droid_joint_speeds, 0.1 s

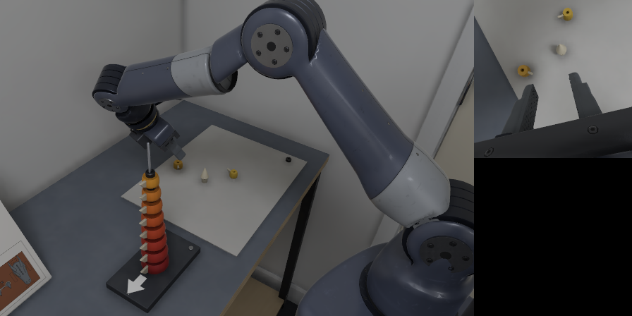R joints -30 57 57 -31 81 -59, 585 172 126, 8 -54 -84, -99 -14 0, 41. Torso joints 466. Base. Camera -69 516 661, 62 -51 -60, -58 -81 8

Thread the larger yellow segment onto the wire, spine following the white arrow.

[0.02, -0.08, 0.49, -0.55, -0.85, -0.50, 0.63, 0.000, 0.000, 0.000, 0.00]
